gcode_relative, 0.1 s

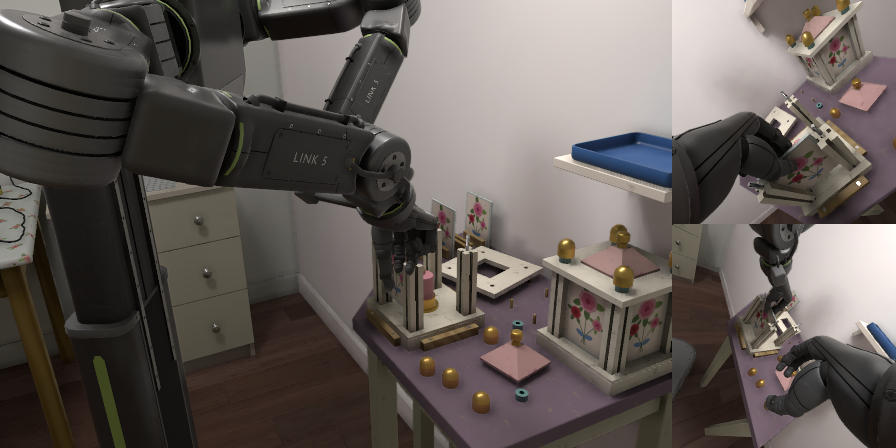R 367 -220 220, 0 0 -100, 43 90 0, 33, tips 13 16 105, 20 62 105, 5 62 105, -8 34 56, -17 33 50. L 375 8 152, 2 2 -100, -91 -42 -2, 1, tips 13 -31 105, 20 -44 105, 5 -44 105, -8 -35 51, -18 -34 46. Base. Camera 352 -877 555, -8 92 -37, 100 6 -6

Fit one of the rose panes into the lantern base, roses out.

T1 G91 G1 X0.0 Y0.0 Z0.0 A0.0 B0.0 C0.0 S32.5
T2 G91 G1 X0.2 Y0.0 Z-3.3 A0.0 B0.0 C0.0 S0.0
